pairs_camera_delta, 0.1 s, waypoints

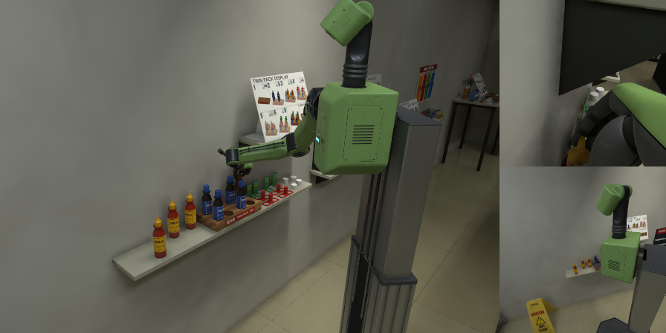R -50 40 1786, -23 66 71, 72 -38 58, 21, tips 15 25 124, 24 60 125, 6 63 125, -10 43 55. Base. Camera 844, 2 -93 -36

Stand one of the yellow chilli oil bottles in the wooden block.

position x=+1 y=-1 z=-3 rotation rx=+0.1 ry=+0.1 rz=-0.1 grip=+18 thumb thumb_x=+0 thumb_y=-9 thumb_z=+0 index index_x=+0 index_y=+14 index_z=+0 middle middle_x=+0 middle_y=+11 middle_z=+0 ring ring_x=+0 ring_y=-1 ring_z=+4 | base forward=+0 left=+0 turn_left=+0.1
